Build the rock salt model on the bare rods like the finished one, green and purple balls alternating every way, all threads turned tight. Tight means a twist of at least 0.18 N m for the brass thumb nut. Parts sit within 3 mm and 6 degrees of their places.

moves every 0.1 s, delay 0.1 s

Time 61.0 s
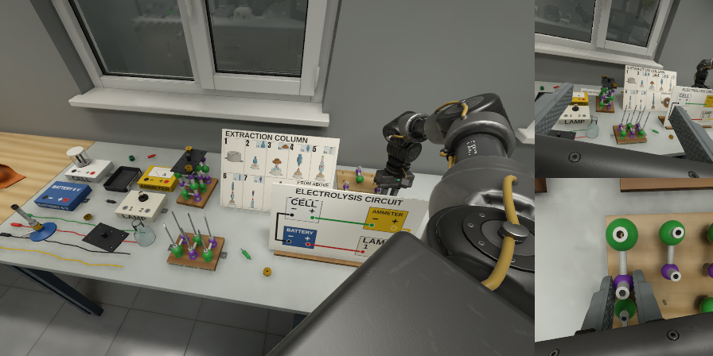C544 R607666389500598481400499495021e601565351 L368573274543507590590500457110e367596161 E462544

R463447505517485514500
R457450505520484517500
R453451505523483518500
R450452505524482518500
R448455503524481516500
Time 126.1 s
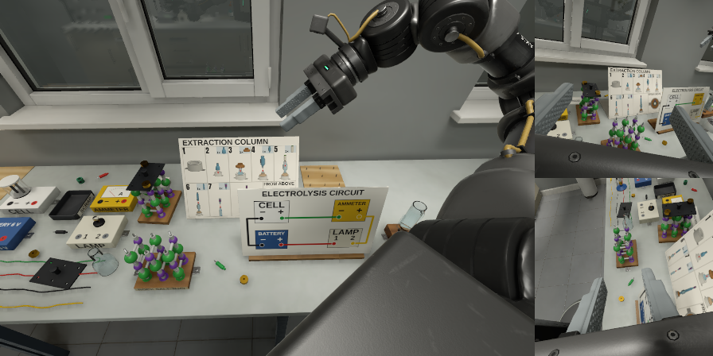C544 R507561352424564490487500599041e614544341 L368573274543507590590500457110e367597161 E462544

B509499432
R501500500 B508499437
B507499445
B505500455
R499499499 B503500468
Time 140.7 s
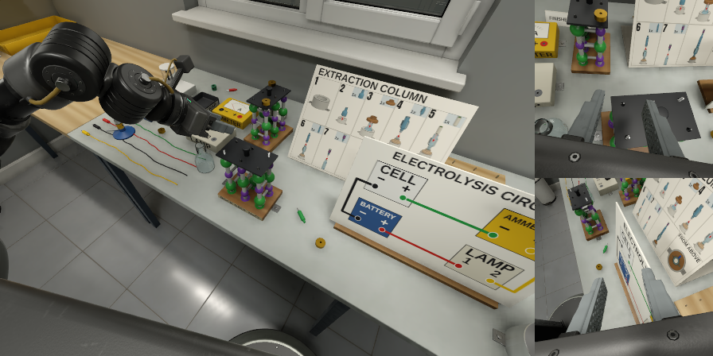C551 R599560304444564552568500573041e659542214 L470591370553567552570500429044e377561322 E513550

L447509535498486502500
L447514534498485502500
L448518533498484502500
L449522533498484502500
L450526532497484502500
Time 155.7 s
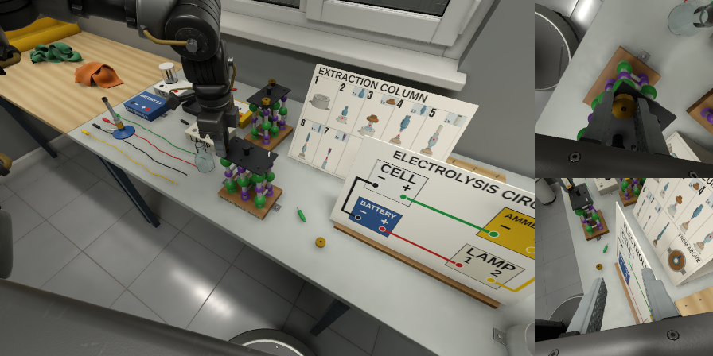C551 R599559304444564552568500573041e659542214 L474605358500600500535500594025e421512334 E513550

L500501503500558500500
L500501503500557500500e503500500
L500501503501557500500
L501501503501558500500
L501501503501557500500e500501501
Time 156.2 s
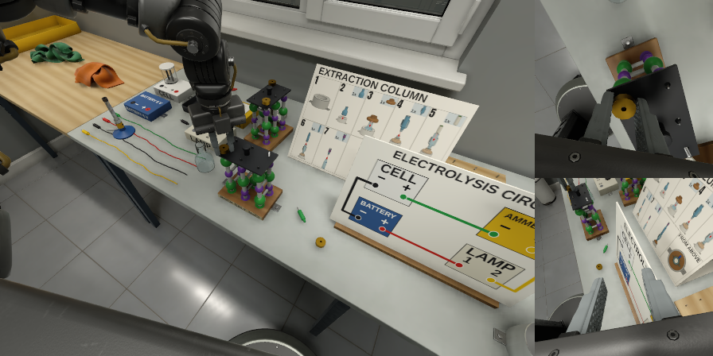C551 R599559304444564552568500573041e659542214 L474605358500600499595500530025e423510333 E513550

L501501503501557500500
L502501503500558500500
L502501502500558500500e501500500
L502501502500557499500
L502501502500558499500
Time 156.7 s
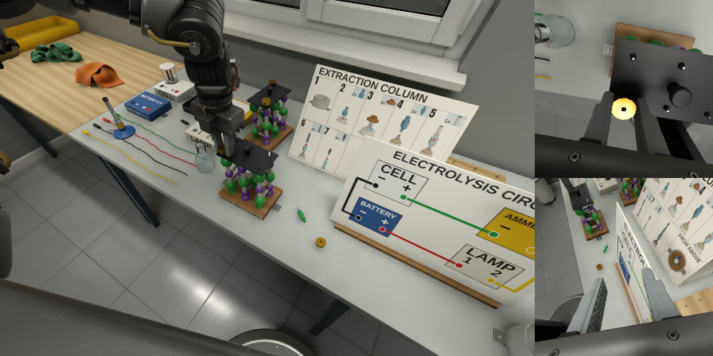C551 R599559304444564552568500573041e659542214 L474605358499600500570500428025e424509333 E513550

L502501501500558499500e498502501
L502501501500558499500
L502501501500558499500
L502501500500557499500e498502501
L501501500500557499500e497505502
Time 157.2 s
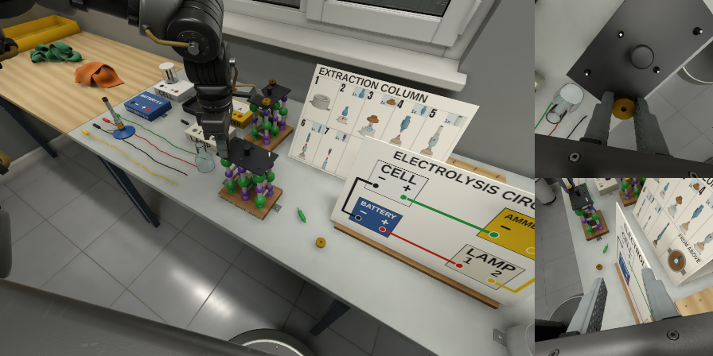C551 R599559304444564552568500573041e659542214 L474605358500600500477500403024e424509333 E513550

L501501500500557499500
L501501500500555500500
L501501500500536500500
hold
hold
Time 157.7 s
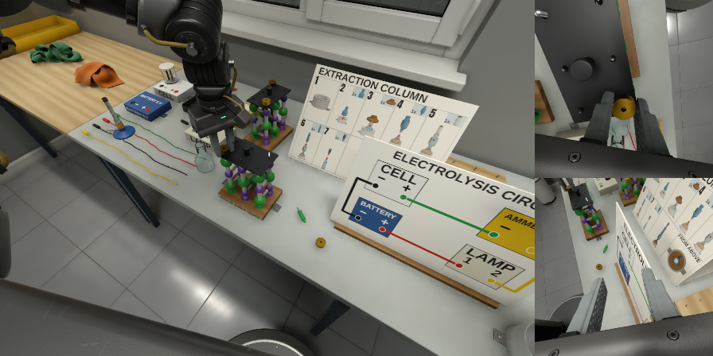C551 R599559304444564552568500573041e659542214 L474605357500600500415500448024e423509333 E513550

hold
L501501500500500500510
L501501500500500500509
hold
hold
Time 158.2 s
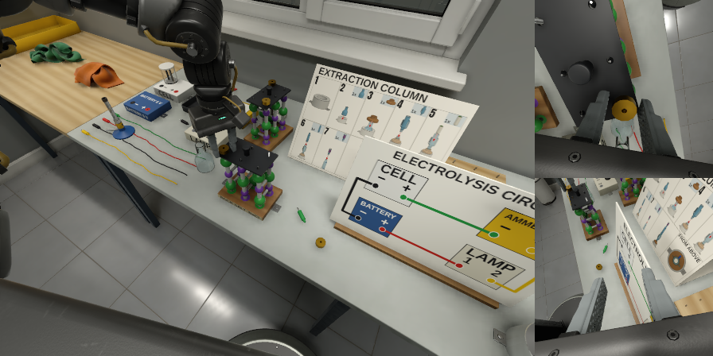C551 R599559304444564552568500573041e659542214 L474605357500600500413500450033e423509332 E513550

L500499500500487500500
L500499501500466500500
L500500501500450500500
L499500501500444500500
L499500500501443500500
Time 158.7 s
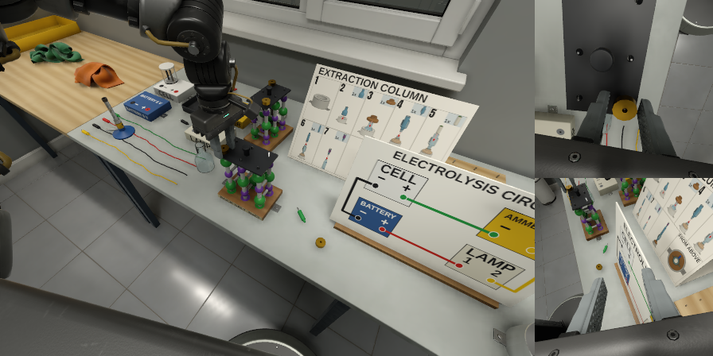C551 R599559304444564552568500573041e659542214 L474605358500600500456500410033e422512334 E513550

L499500500501442500500e496506502
L500500500500442500500
L500500501500442500500
L500500501500442500500
L500500501500443500500e497506502
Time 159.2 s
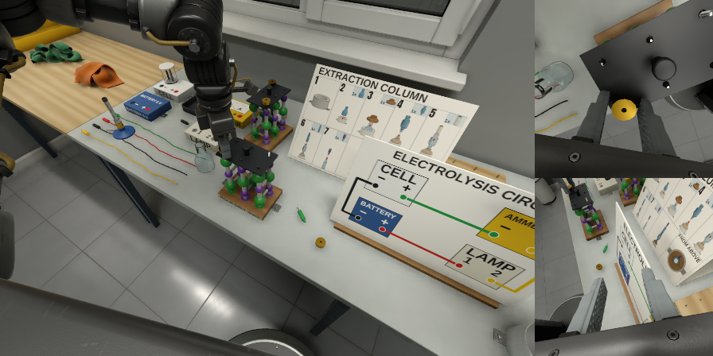C551 R599559304444564552568500573041e659542214 L474605358500600500553500415033e420516335 E513550

L499500500500443500500
L499500499500442500500e500499500
L500500499500442500500e501497499
L501500500500443500500
L500500500500443500500e500501500
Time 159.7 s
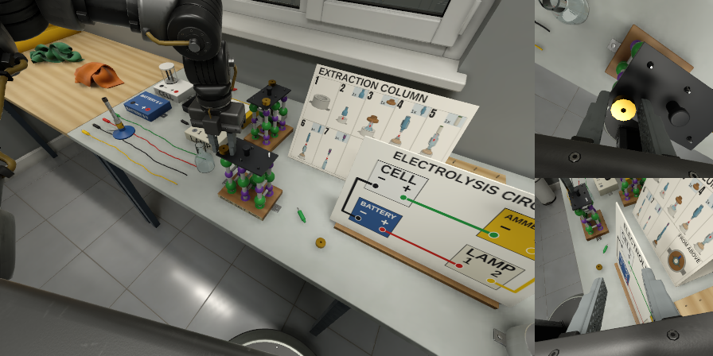C551 R599559304444564552568500573041e659542214 L474605358500600500600500499033e420517336 E513550

L499500500500442500500e501497499
L500500500500442501500
L500500499500443500500e500503501
L500500500500443500500e501498499
L500499500500442500500
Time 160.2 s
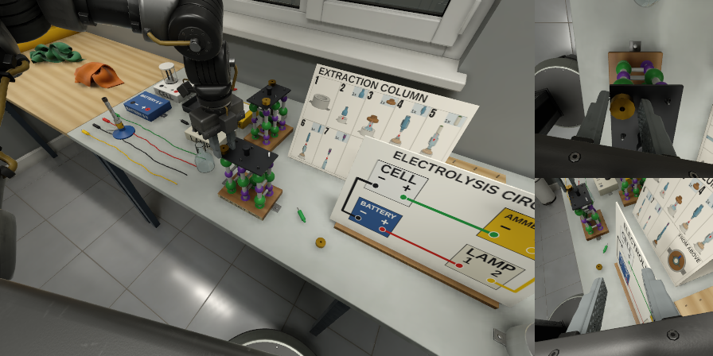C551 R599559304444564552568500573041e659542214 L474605358500600500554500584033e420516335 E513550

L500499500500442500500e500502501
L500501500500443500500e500501501
L499500500500443500500e501496499
L500500500500442500500
L500500500500442500500
